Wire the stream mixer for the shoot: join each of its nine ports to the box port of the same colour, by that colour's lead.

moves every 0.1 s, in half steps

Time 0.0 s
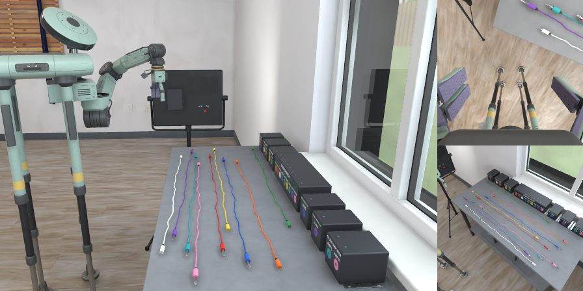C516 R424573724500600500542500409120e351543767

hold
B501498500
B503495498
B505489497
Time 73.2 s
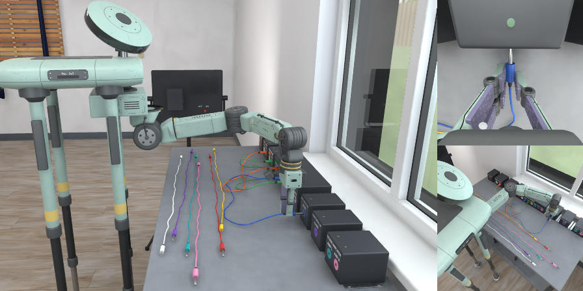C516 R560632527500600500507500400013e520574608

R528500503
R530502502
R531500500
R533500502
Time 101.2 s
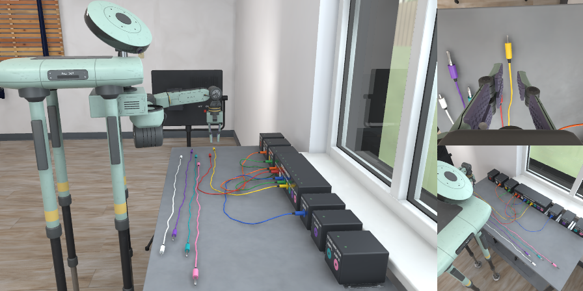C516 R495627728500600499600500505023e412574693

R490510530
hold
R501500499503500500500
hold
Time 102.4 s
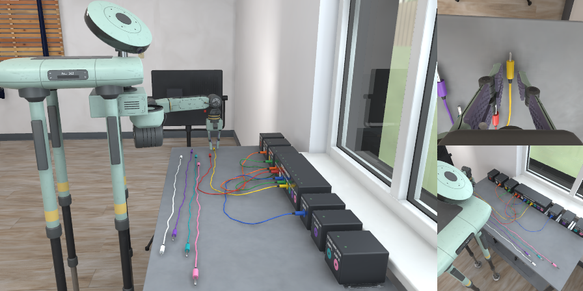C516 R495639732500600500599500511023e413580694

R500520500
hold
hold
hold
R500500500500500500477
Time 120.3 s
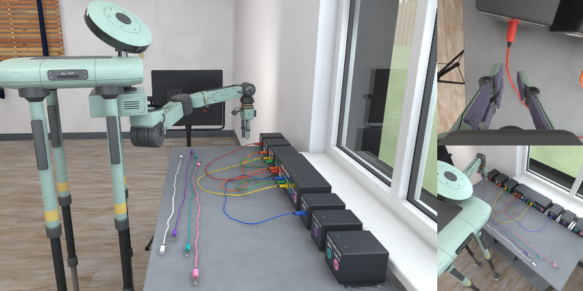C516 R537622727500600501528501404023e454574692

R433502437497460500500
R433504437497460500500e412502513
R431504436499460501500e418498508
R431502436499460501500e418494502
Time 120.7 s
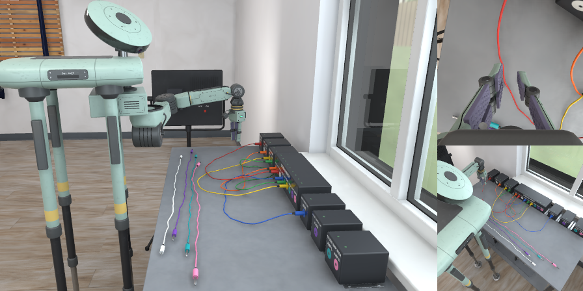C516 R523622714500600501553501415023e435575695

R433502434497460500500e424496499
R434502436497462500500e429500496
R433504434497462500500e429500494
R434504436497460500500e431494489
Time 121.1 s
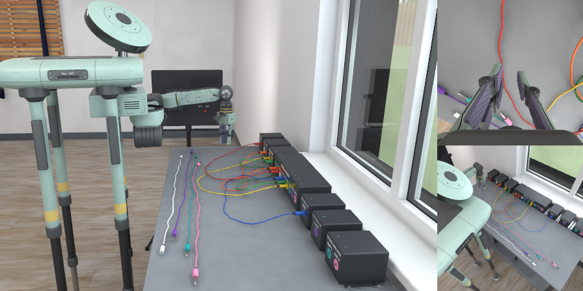C516 R509623701501600501574500433023e419574695

R433502437499460501500
R433502437499460501500
R436504437497462500500
R436506437497462500500e435492480
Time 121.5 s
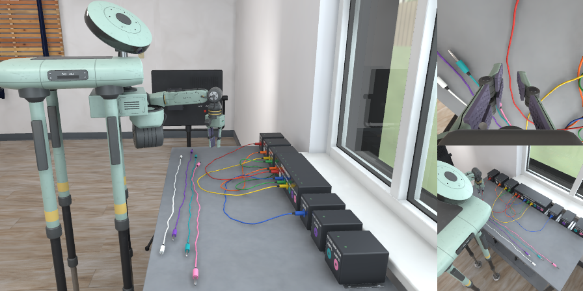C516 R495623688500600501590500456023e405573691

R436508437497462500500
R436512437499460501500
R438518440497462500500
R451518453497470500500
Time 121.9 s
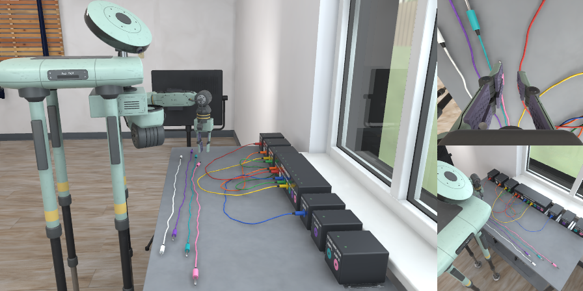C516 R484625676500600501598500479023e393572686

R462516464499476501500
R482510481
R494504494499496501500
hold
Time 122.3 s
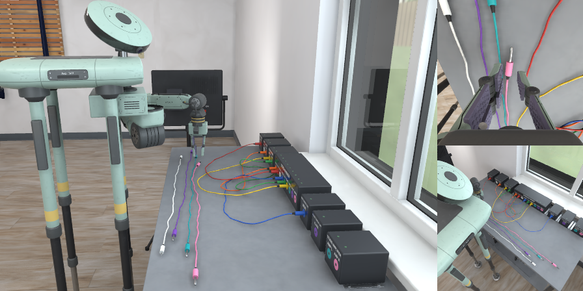C516 R477628670500600501600500493023e388573684

hold
R499514493500506500500e497502500
R496528487500514500500e494510500
R496538484499518499500
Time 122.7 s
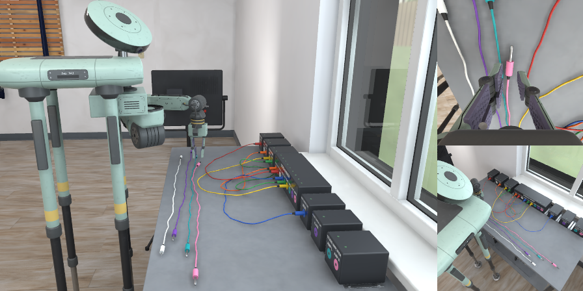C516 R477631669500600500599500488023e388573684

R496542487499516499500
R496544490500510500500
R499538496
R500522497
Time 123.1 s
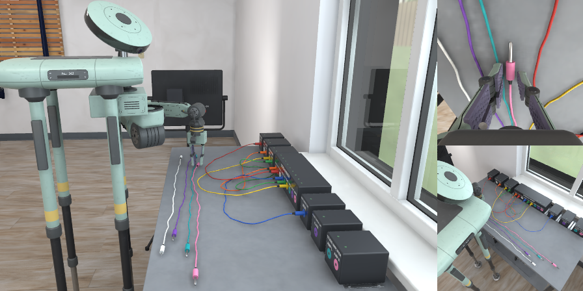C516 R476639667500600500598500481023e387579685

hold
hold
hold
R500502500500500500477
hold
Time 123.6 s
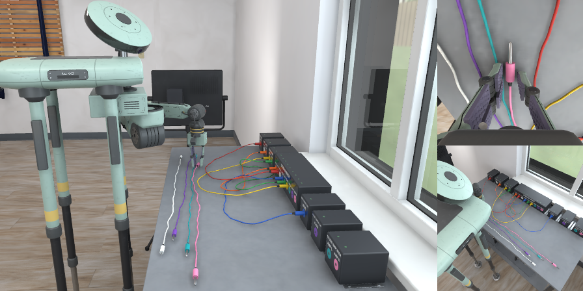C516 R476640667500600500598500481023e388579685

hold
hold
hold
hold
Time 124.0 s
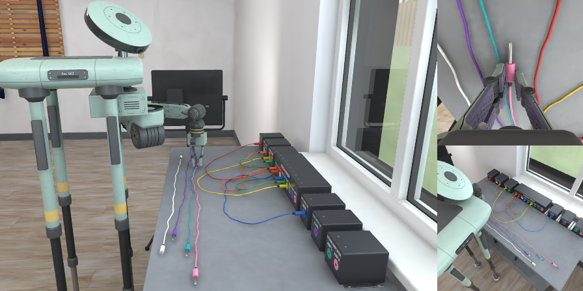C516 R476640667500600500598500481013e388579685

hold
hold
hold
hold
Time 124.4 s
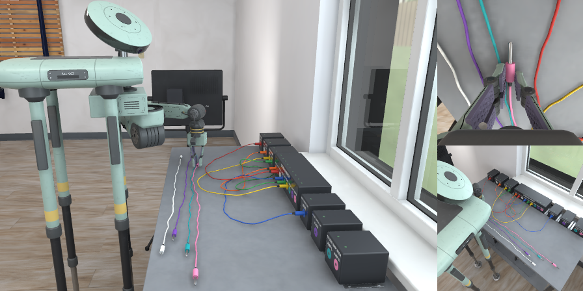C516 R476640667500600500598500481013e388579685

hold
hold
R501478499
R504454496499502499500
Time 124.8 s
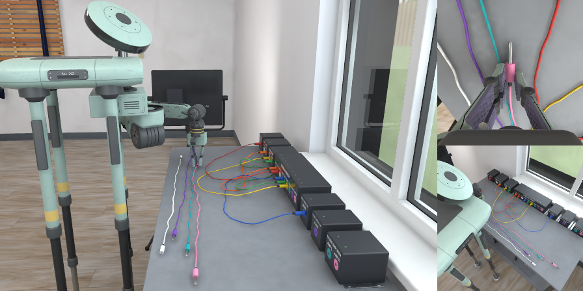C516 R476640667500600500598500481013e388578685

R517434486500508500500e520462506
R533434471500516500500e544458516
R551450455500526500500e573464526
R566468441500534500500
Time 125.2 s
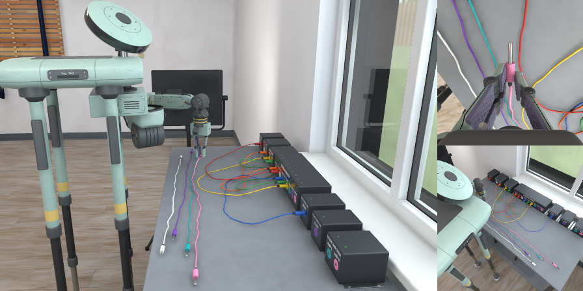C516 R482626661500600500595500470013e396571688

R574484436500538500500
R576486434500538500500
R574488433499538499500
R576486431499538499500e617484508
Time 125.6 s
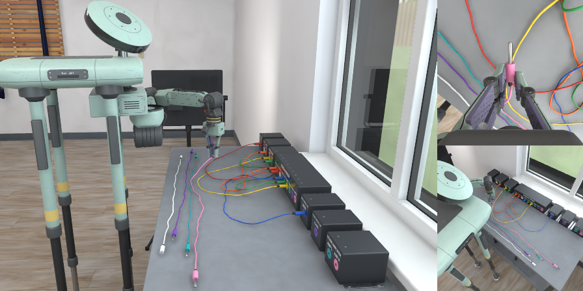C516 R496623650500600501586501448013e420567693

R574488430499538499500e617484500
R573488429499538499500e616486493
R569490427499538499500e612492486
R563492424500540500500e609492480
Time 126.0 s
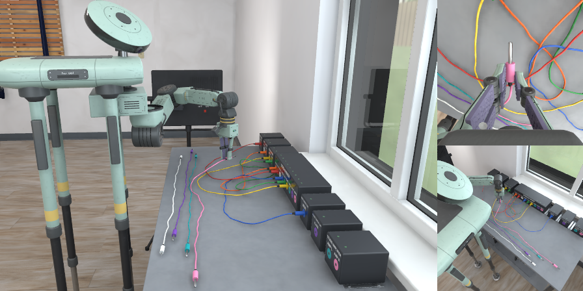C516 R513621633500600500566500425013e444564692

R557494424500538500500
R556494420499538499500
R552498413499532499500
R549500407499526499500e598492451
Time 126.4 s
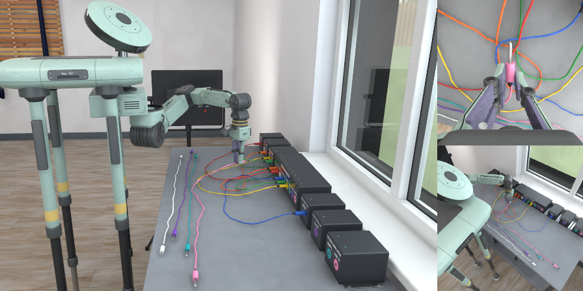C516 R524620616499600500544500410013e466564685

R546500401499520499500e595488443
R541502399499518499500e593494437
R535504393500518497500e590496432
R529508393499518499500e583498427
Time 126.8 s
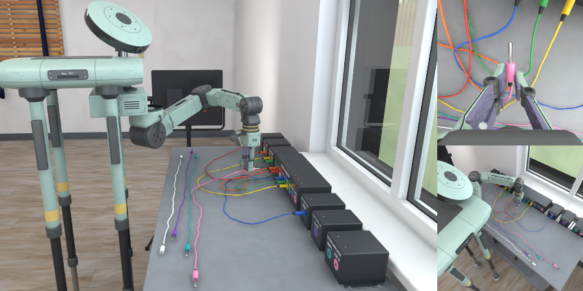C516 R532620598499600500532500405013e486562672

R524508393499518499500e577500424
R524510390499518499500e574504419
R522510388499518499500e569502413
R521512393500518500500
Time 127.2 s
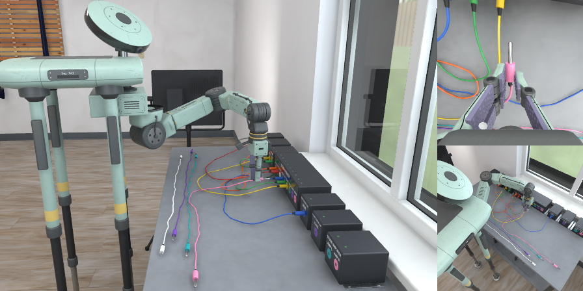C516 R538622573500600500518500402013e502562655

R522512397500518500500
R528520406499516499500
R539534437499510499500e535522438
R548546472e520524466
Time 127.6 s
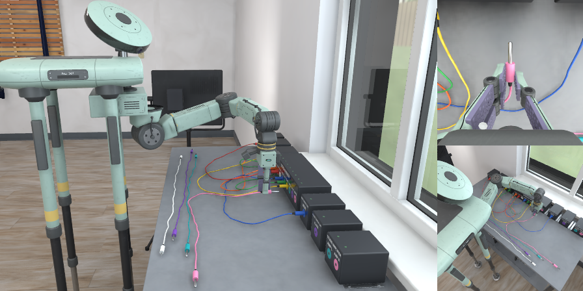C516 R544627554499600501507501400013e512566638

R547538496e511522486
R540522503499500499500e507518493
R523506503e503506497
hold
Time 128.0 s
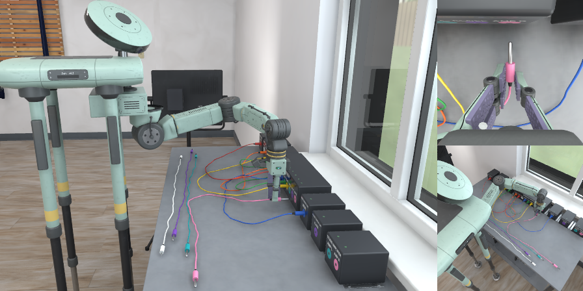C516 R551632553500600500507500400013e514569636

R503500503
hold
R501500501
R513500502
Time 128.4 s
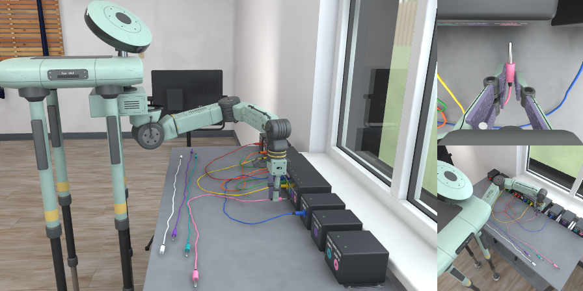C516 R552632554500600500507500400013e514569636

R525500503
R528500503
R525500503
R524500502
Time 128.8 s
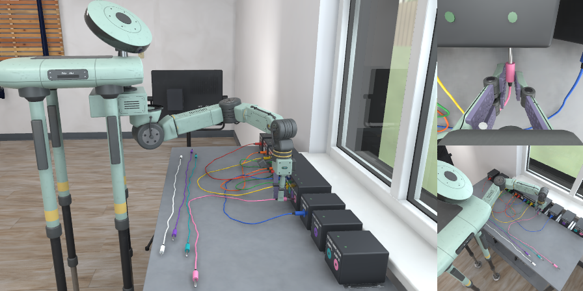C516 R556632554500600500507500400013e515570634

R527500502
R531500503
R531500503e503494486
R531500503e503494486
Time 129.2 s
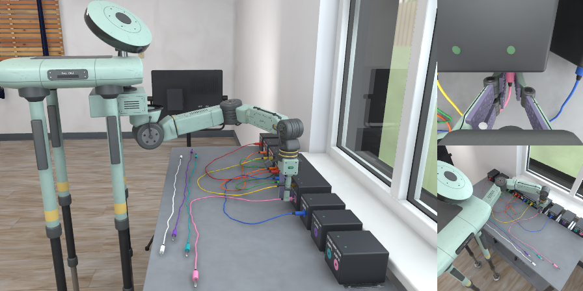C516 R562632554499600500506500400013e516571632

R534500503e503500489
hold
R517500503
hold
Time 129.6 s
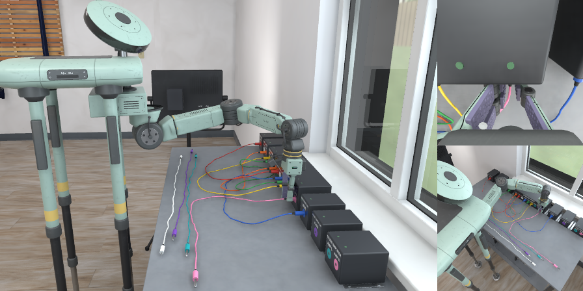C516 R564632554498600500507500400013e516571630

hold
R507500501
R499500501
R496500501
hold
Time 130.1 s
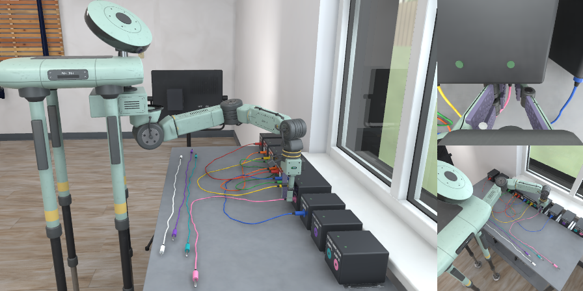C516 R564632554500600500507500400013e516571631

R499498501
hold
R499498501500500500510
hold
hold
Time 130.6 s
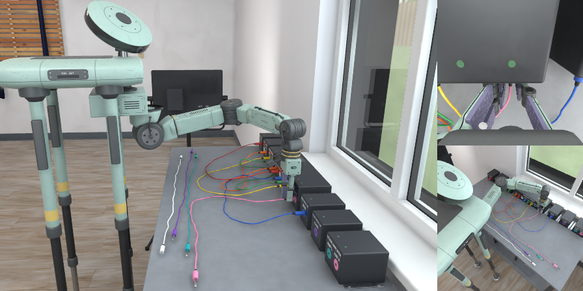C516 R564632555500600500506500400017e516571631

hold
R499496499
R493478499
R482458498500502500500
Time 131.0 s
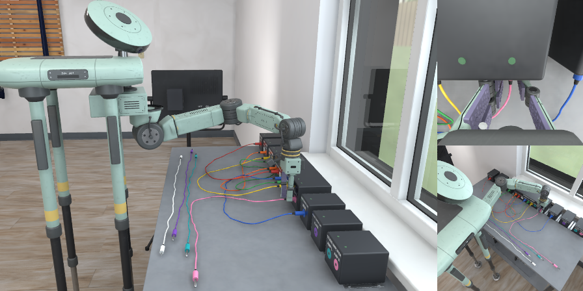C516 R564631555500600500507500400023e516570631

R463452497500512500500
R446458494500524500500e489472514
R435474485500532500500e490478513
R432486474500536500500e496488501
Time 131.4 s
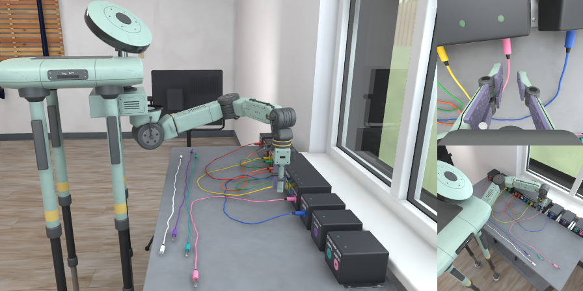C516 R554622553500600500492500400023e513565634

R434494461501538501500e503498489
R435496454501540501500e506498480
R437496453500538500500
R437498453500538500500
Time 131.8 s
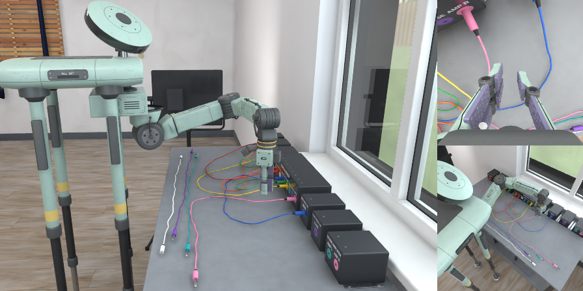C516 R540621544501600500465500406023e514564631

R438498454501538501500
R437498450500540503500e509500466
R438496451499538501500e507496465
R437496453500538500500e507498462
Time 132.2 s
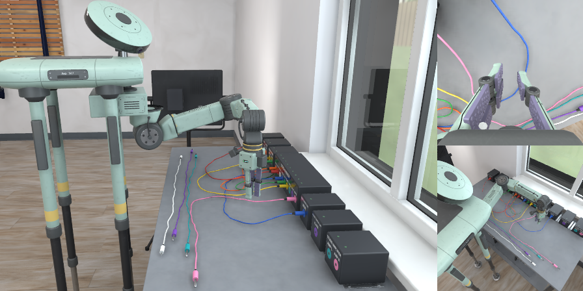C516 R527620535500600500441500419023e516564624

R437498453500538500500e507502459
R435498451500538500500e508502453
R435498451499538501500e506500452
R437496453499540501500
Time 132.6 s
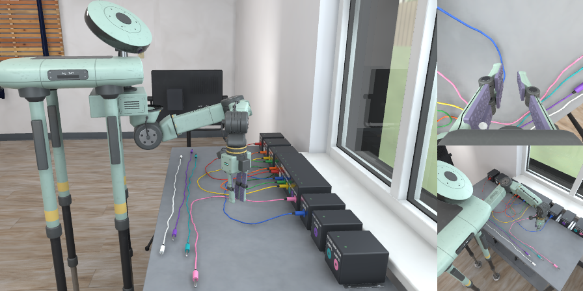C516 R516620526500600500423500436023e518564615

R437498453500540500500
R440498453500538500500
R438502451500538500500
R440506456500538500500e498502443
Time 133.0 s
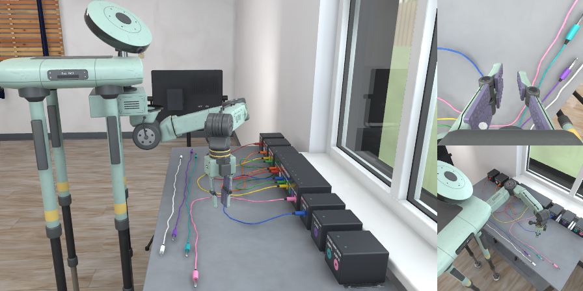C516 R501619515500600500407500463023e518565603

R440512456500538500500e496502442
R444514457499536501500e495506443
R452514463499530501500
R464514471500522500500
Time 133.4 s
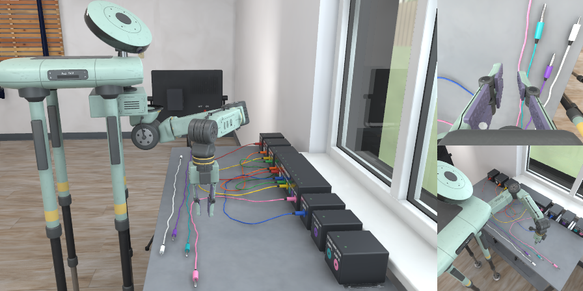C516 R490622506500600500401500487023e517566592

R480508486500512500500
hold
hold
hold
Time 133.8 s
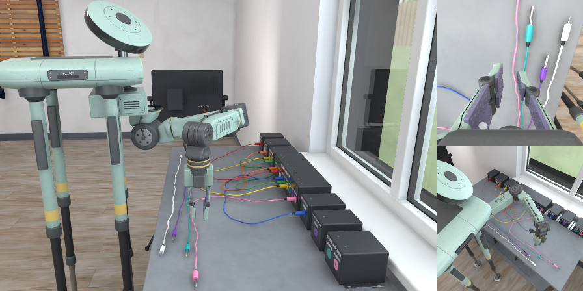C516 R487623504500600500400500493023e517567589

hold
B500498500
B498493500
B496486500
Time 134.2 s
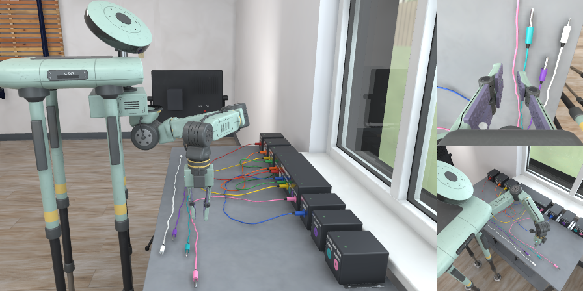C516 R487623503500600500400500492023e517567589

B494478500
B493471500
B491466500
B490462500
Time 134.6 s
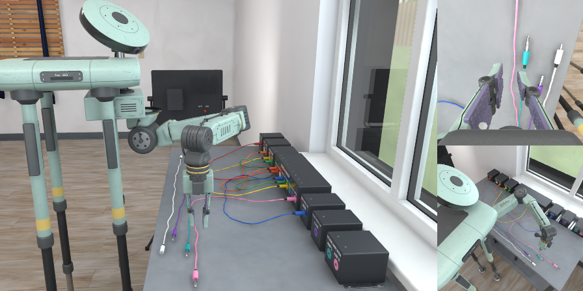C516 R487623492500600500400500492023e517567577

B489460500
B489458499
B489459499
B490461500
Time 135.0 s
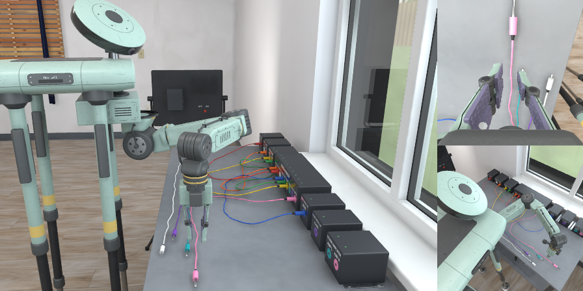C516 R487623472500600500400500493023e517567560

B491465500
B492470500
B494476500
B496483500
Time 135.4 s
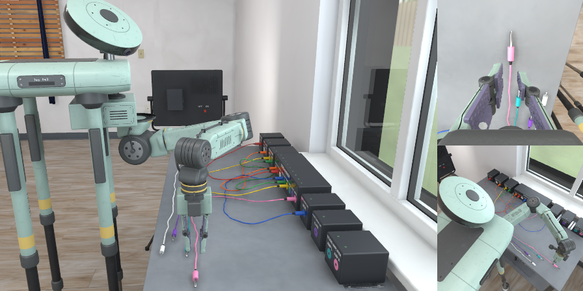C516 R487623461500600500400500493023e517567546

B498491500
hold
hold
hold
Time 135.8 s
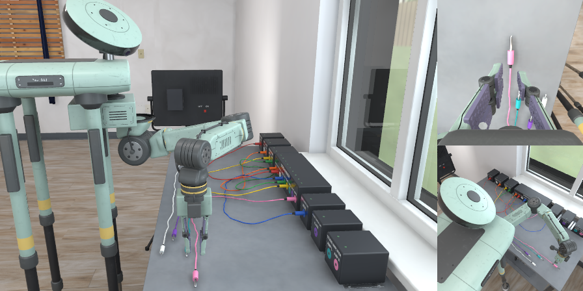C516 R487623459500600500400500493023e517567544

hold
hold
hold
R499522499
R499544496500502500500
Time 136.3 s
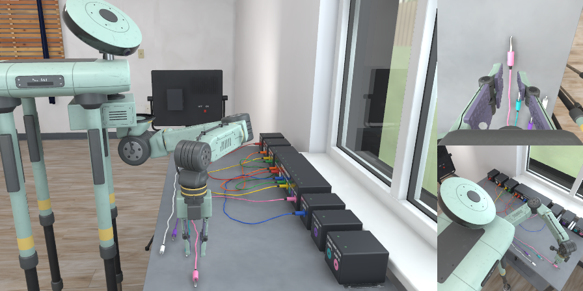C516 R487626459500600500400500493023e517568544

R499564496500504500500
R501564496e504528496
R500558497500502500500
R499544499
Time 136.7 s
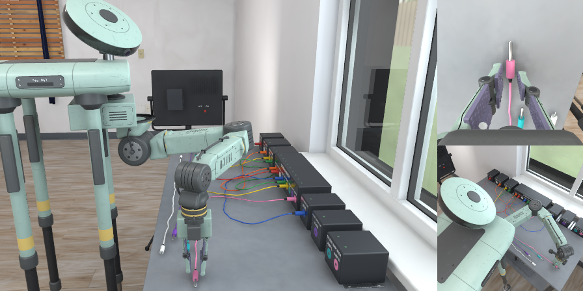C516 R487638458500600500400500495023e518574543

R500524500
R500508500
R500500500
hold
R500500500500500500477
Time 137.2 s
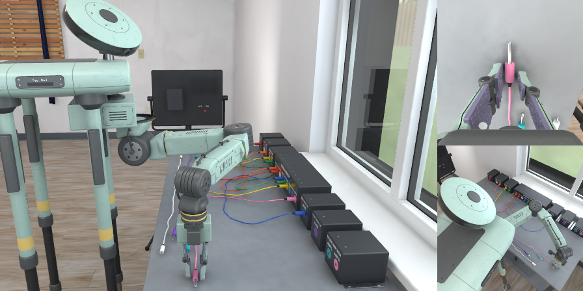C516 R487641458500600500400500495023e518576542

hold
hold
hold
hold
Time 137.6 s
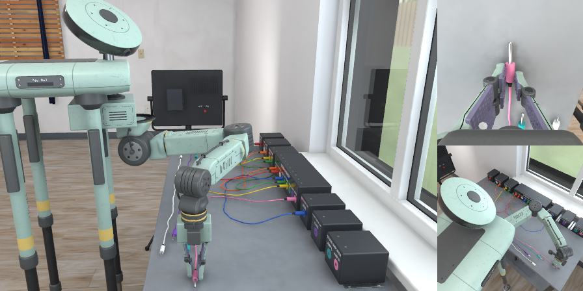C516 R487641458500600500400500495013e518576542

hold
hold
hold
R500496500
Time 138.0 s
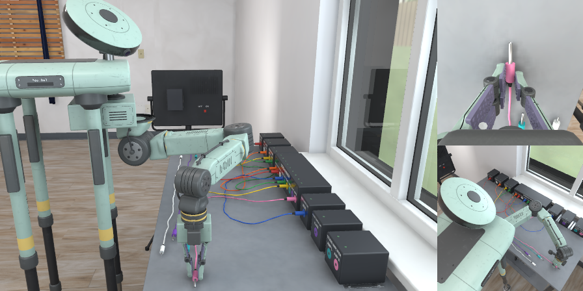C516 R487641458500600500400500495013e518576542

R501476501
R504454501
R516442499500492500500e497470508
R528444497500482500500e496468507
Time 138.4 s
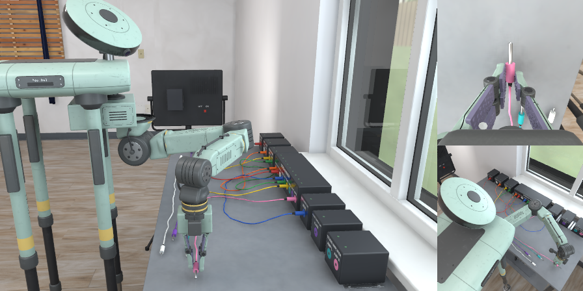C516 R488633458500600500400500493013e518572543

R540460498500472500500e497474511
R541478496500466500500
R545490498500462500500
R548494498500462500500
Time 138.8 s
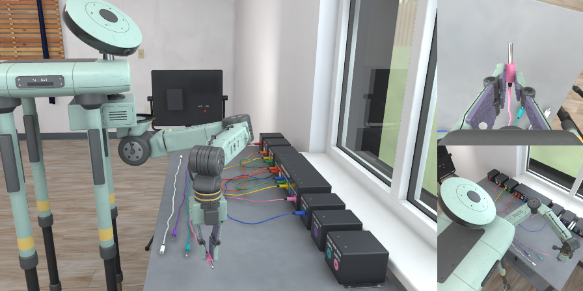C516 R496627457500600500404500470013e518569545

R551498498500462500500
R552498496500462500500
R552498496499462499500e499490504
R554498495499460499500
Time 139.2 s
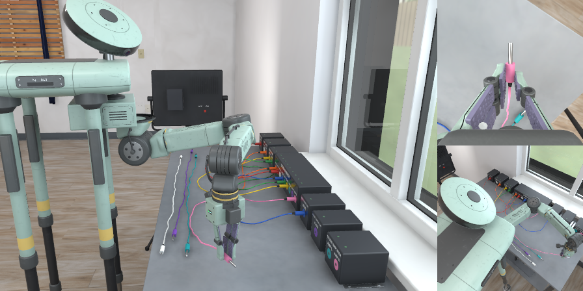C516 R506626457500600500414500449013e518568546

R552496496500462500500
R551498498500462500500
R552498496500462500500
R550498496499462499500
